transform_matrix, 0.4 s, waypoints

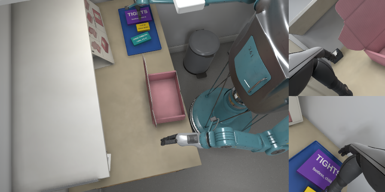R 507 -585 71, 0 0 -100, -2 -100 0, 96, tips 15 -21 118, 21 114 119, 4 115 121. L 498 219 143, 34 -6 -94, -93 16 -34, 96, tips 15 12 123, 21 -106 124, 4 -106 125. Base. Camera 641 353 1135, -5 -35 -94, -98 21 -2
right matrix: 1.000 -0.022 0.000 0.507 -0.022 -1.000 0.005 -0.585 0.000 -0.005 -1.000 0.071; gripper: 0.096; thumb: 0.015 -0.021 0.118; index: 0.021 0.114 0.119; middle: 0.004 0.115 0.121
left matrix: -0.173 -0.926 0.336 0.498 -0.985 0.163 -0.057 0.219 -0.002 -0.341 -0.940 0.143; gripper: 0.096; thumb: 0.015 0.012 0.123; index: 0.021 -0.106 0.124; middle: 0.004 -0.106 0.125
base: 0.000 0.000 0.000

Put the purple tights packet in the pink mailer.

right matrix: 0.976 0.000 0.216 0.544 0.001 -1.000 -0.006 -0.582 0.216 0.006 -0.976 0.053; thumb: 0.015 -0.018 0.119; index: 0.021 0.112 0.120; middle: 0.004 0.113 0.122
left middle: 0.005 -0.106 0.125
